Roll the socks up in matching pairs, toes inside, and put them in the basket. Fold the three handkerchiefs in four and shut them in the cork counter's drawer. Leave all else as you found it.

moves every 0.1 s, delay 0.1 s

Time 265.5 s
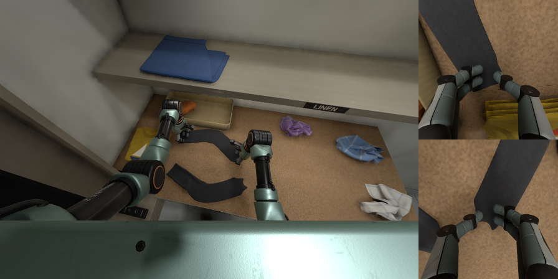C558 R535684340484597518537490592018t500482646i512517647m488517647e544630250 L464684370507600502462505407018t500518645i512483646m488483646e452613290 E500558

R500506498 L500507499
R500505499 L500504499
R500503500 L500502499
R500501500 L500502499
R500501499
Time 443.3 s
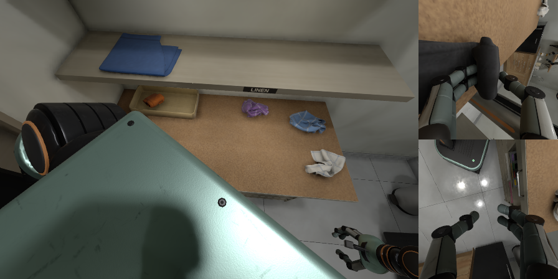C562 R610664237495599509528493596032t500475645i512524647m488524646e583607158 L448699317574560471556420479036t500527646i512474647m488474647e392599289 E540562

L499498501501500501500
L498498501501500501500
L496497501501500502500
L495496501501500504500
L495496501502500505500
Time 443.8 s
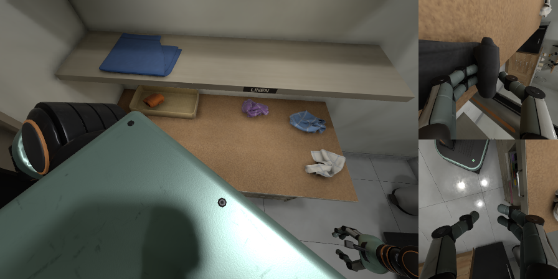C562 R610664237495599509528493596032t500475645i512524647m488524646e583607158 L446698318573563472558422477036t500527646i512474647m488474647e390596291 E540562

L495497501502500504500
L495497501502500504500
L495496502502500504500
L494496502502500505500
L495496502501500505500
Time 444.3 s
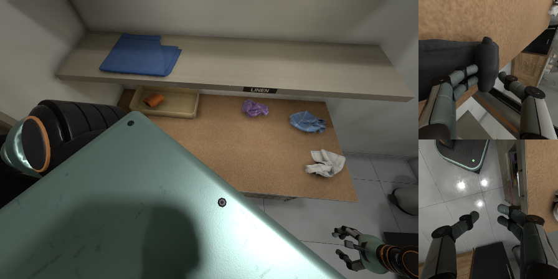C562 R610664237495599509528493596032t500475645i512524647m488524646e584607158 L444696319568569474564427475036t500527646i512474647m488474647e388591292 E540562

L497494501501501509500
L499491500501503513500
L501489499500504515500
L502488500500504515500
L502489500500504515500
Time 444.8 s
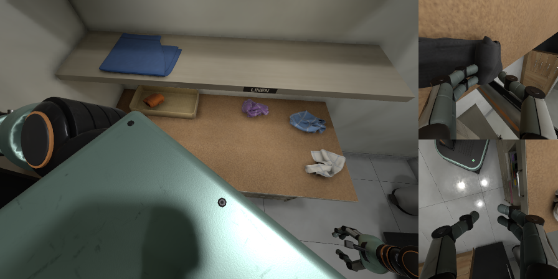C562 R610664237495599509528493596032t500475645i512524647m488524646e584607158 L442693319551582472577443471036t500527646i512474647m488474647e384578303 E540562

L503489499501504515500
L506492497503502516500
L509494495506500516500
L511495495508499515500
L511496495508499516500
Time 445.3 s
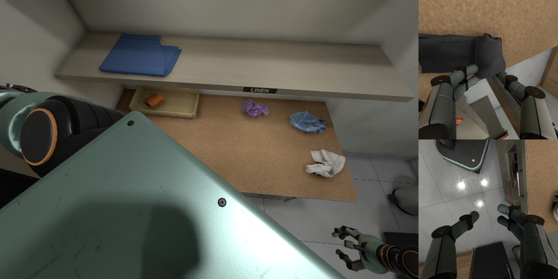C562 R610664237495599509528493596032t500475645i512524647m488524646e583607158 L444689318527593474587465465036t500527646i512474647m488474647e385572309 E540562

L510496496508499516500
L510497496509499516500
L511498496510500515500
L512500495510500514500
L512501495510501514500
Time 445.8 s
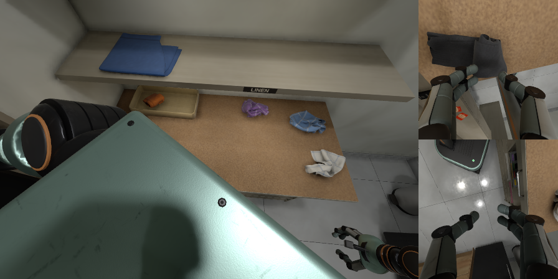C562 R610664237495599509528493596032t500475645i512524647m488524646e584607158 L450688316501599490593495464036t500527646i512474647m488474647e388591290 E540562

L512501494511501514500
L512501494511501514500
L511501494510500513500
L507501496506500508500
hold
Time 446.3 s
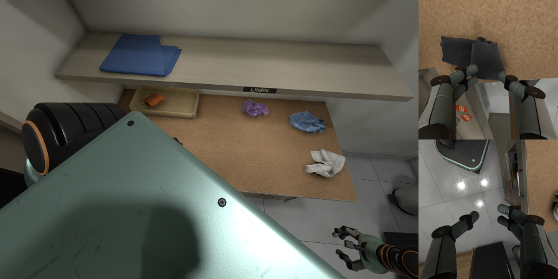C562 R610664237495599509528493596032t500475645i512524647m488524646e583607158 L455688314477597508590524465036t500527646i512474647m488474647e412614257 E540562

hold
hold
hold
hold
L501505500501496504500t500502500i500498500m500498500
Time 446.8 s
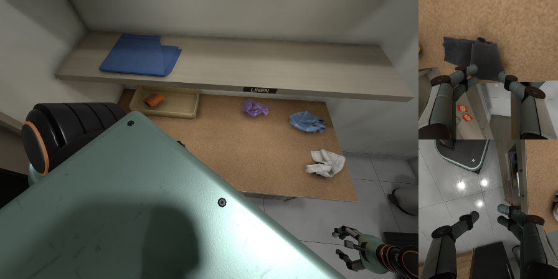C562 R610664237495599509528493596032t500475645i512524647m488524646e584607158 L456689314475596510590527465036t500527646i512474647m488474647e416616253 E540562

L503510502502493508500
L505512503502492509500
L505513503503491510500
L504513503503491509500
L503513503502492509500
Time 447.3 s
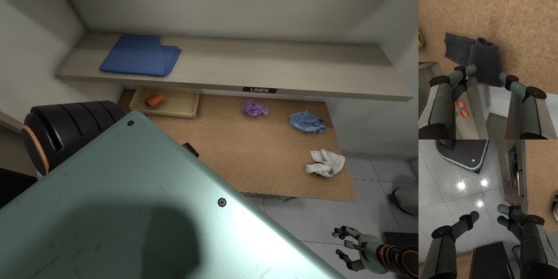C562 R610664237495599509528493596032t500475645i512524647m488524646e583607158 L457693315462592509589539476040t500529646i512472647m488472647e428621251 E540562

L500510502502495506500
L499508501501498502500
L498508500
L498508500
L497507500
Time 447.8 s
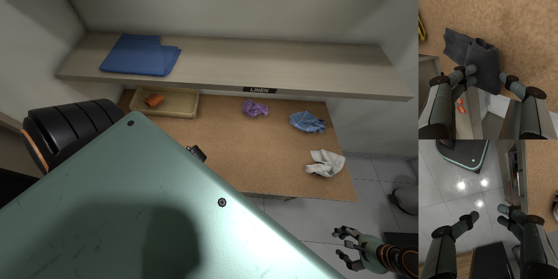C562 R610664237495599509528493596032t500475645i512524647m488524646e583607158 L457699316454588508587547484040t500529646i512472647m488472647e436624253 E540562

L497507500
L498506501
L499504500
L500503500
hold
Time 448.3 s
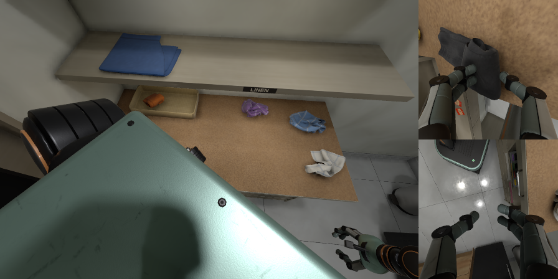C562 R610664237495599509528493596032t500475645i512524647m488524646e583607158 L457702316454588508587547484040t500529646i512472647m488472647e436625254 E540562

L499501500
hold
hold
Lt500500499
Li500501499
hold
L499500500
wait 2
L499500500
Lt500496501i500504501m500506500
L498501500
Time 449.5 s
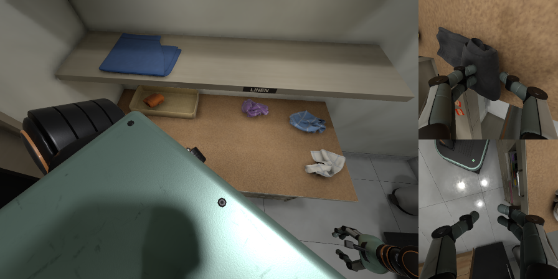C562 R610664237495599509528493596032t500475645i512524647m488524646e583607158 L457703316454588508587547484039t500529645i512472646m488472647e436625254 E540562

L498502500t500495500i500504500
L498502500t500494500i500505500m500506500
L498502500t500494500i500505500m500506500
Lt500494500i500505500m500506500
L498502500t500494500i500505500m500507500
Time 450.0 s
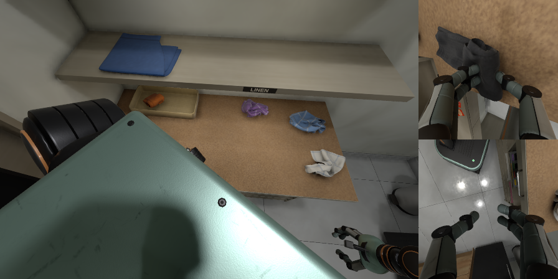C562 R610664237495599509528493596032t500475645i512524647m488524646e583607158 L456704316454588508587547484025t500521646i512478647m488480647e435625254 E540562

L498502500t500494500i500506500m500507500
L498502501t500494500m500507499
L498502501t500493500i500506500m500508499
L497502500t500493500i500506500m500508499
L497502500t500493499i500507499m500508499
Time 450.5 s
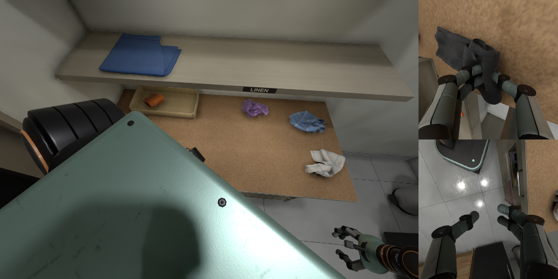C562 R610664237495599509528493596032t500475645i512524647m488524646e583607158 L456704316454588508587547484012t500513646i512483647m488485648e435625255 E540562

L497503500t500498499i500508499m500503498
L498504500i500508499m500503498
L498504500t500493497i500506498m500509497
Lt500483492i500512494m500517494
Lt500475487i500519491m500523490
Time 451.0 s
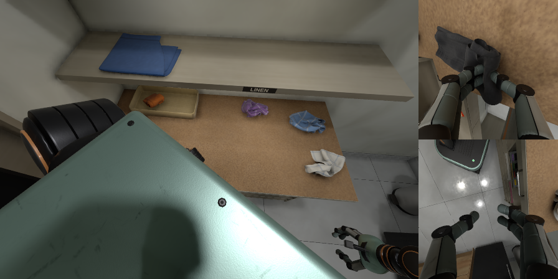C562 R610664237495599509528493596032t500475645i512524647m488524646e583607159 L455705316453588509587547484008t500511646i512486648m488486648e434625255 E540562

Lt500474485i500521490m500525489
hold
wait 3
L497499501499500495500
L496496501498501491500
L495494501498501489500
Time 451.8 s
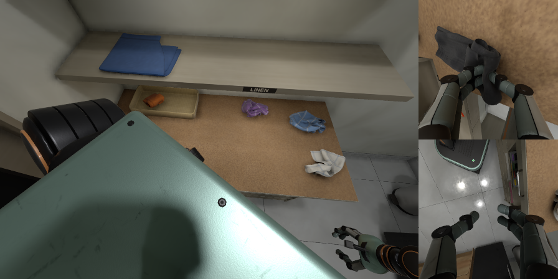C562 R610664237494599509528493596032t500475645i512524647m488524646e583607158 L455704317455589508588546484005t500509645i512487647m488487648e433624256 E540562

L495493501498501488500
L496492501498501488500
L496492501497501488500
L497492501497501489500
L496492501497501489500
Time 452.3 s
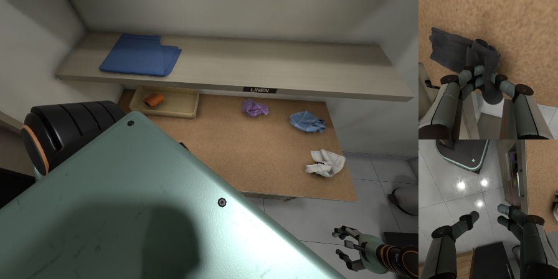C562 R610664237495599509528493596032t500475645i512524647m488524646e583607158 L454701317474596505594527481004t500509645i512487646m488488647e417619260 E540562

L494493502497502487500
L492494502495503485500
L492494503494504484500
L492495503493504483500
L492495503493504483500
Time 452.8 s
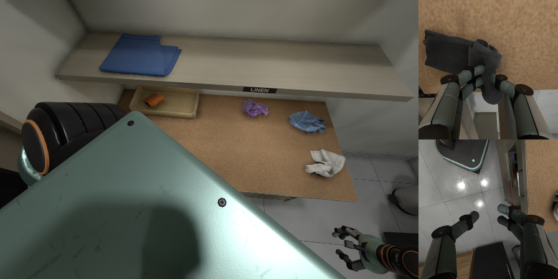C562 R610664237495599509528493596032t500475645i512524647m488524646e583607158 L451698318497600499597503475004t500509645i512487646m488488647e397605274 E540562

L492495502493503484500
L493494502494503484500
L493495502494503484500
L492497503495503485500
L492500504496502487500
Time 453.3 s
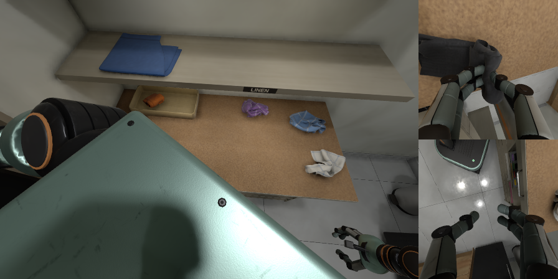C562 R610664237495599509528493596032t500475645i512524647m488524646e583607158 L448695318525596486591472470004t500509645i512488646m488489647e385585295 E540562

L492501503497502488500
L493501503497502488500
L492501502497502488500
L492501503497502488500
L492501503497502487500
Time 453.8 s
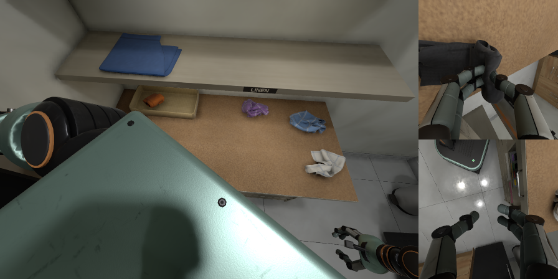C562 R610664237495599509528493596032t500475645i512524647m488524646e584607158 L444696321544587479582451470004t500509645i512488646m488489647e384581299 E540562

L493501503497502487500
L493501503497502488500
L493502503497503488500
L494502503497503490500
L494503503497502492500
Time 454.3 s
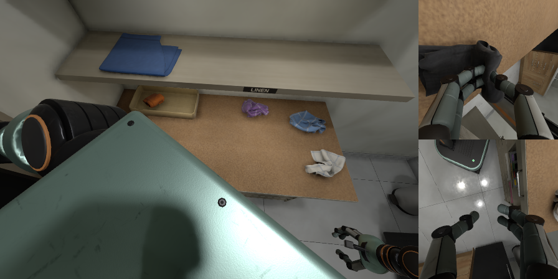C562 R610664237495599509528493596032t500475645i512524647m488524646e584607158 L440696323562573472567432470004t500509645i512488646m488489647e388590296 E540562

L494504503497501494500
L494504503497502494500
L493504503497502494500
L493504503497502494500
L494504503497502494500
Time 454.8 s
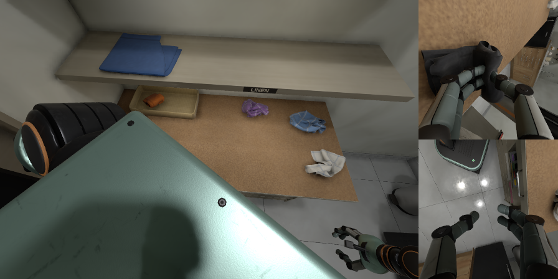C562 R610664237495599509528493596032t500475645i512524647m488524646e584607158 L437698324569564466558423472004t500509645i512488646m488489647e393597296 E540562

L495503503497502494500
L497501501498501496500
hold
hold
hold
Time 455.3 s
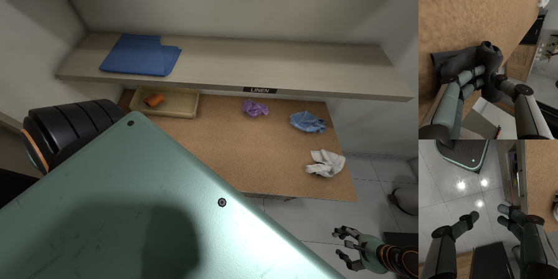C562 R610664237495599509528493596032t500475645i512524647m488524646e583607158 L436699325573557462551418474004t500509645i512488646m488489647e399604298 E540562

hold
hold
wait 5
L498501500
L497502501
L497502502500501499500
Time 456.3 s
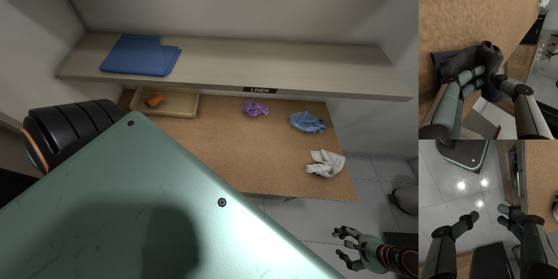C562 R610664237495599509528493596032t500475645i512524647m488524646e583607158 L435700325573558462551418474004t500509645i512488646m488489647e399604298 E540562

L497501502
L497502502500501500500
L496502501
L496501502500501500500
L496500502
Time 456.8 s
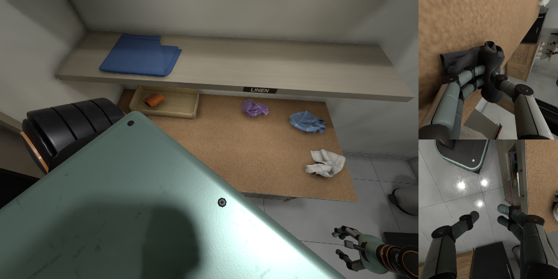C562 R610664237495599509528493596032t500475645i512524647m488524646e583607158 L433701326572557461550418473004t500509645i512488646m488489647e401606300 E540562

L496500502
L495500502501501501500
L495500502
L495500502
L495500502
